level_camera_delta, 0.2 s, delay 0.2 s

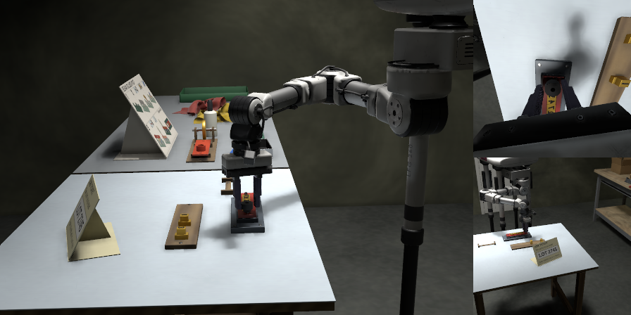R 14 445 1320, -1 100 0, -96 -1 -29, 36. Base. Camera 506, -1 24 97, 100 3 0

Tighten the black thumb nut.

R500500500501388500500 B500500500
